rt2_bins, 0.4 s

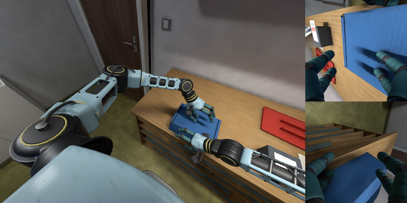R 381 21 871, 13 69 -71, -4 72 69, 75, tips 19 -46 131, 19 45 131, -19 46 131, -19 -50 131. L 513 -22 941, 1 -69 -72, 0 72 -69, 73, tips 18 43 131, 19 -46 131, -19 -46 131, -19 43 131. Base. Camera 115 43 1418, 54 36 -76, 56 -83 0

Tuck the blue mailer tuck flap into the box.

0 134 128 127 128 128 128 82 128 128 128 128 128 128 128 128 128 128 130 129 128 128 128 128 128 128 70 128 130 128 128 128 128 128 128 128 128 130 127 128 128 128
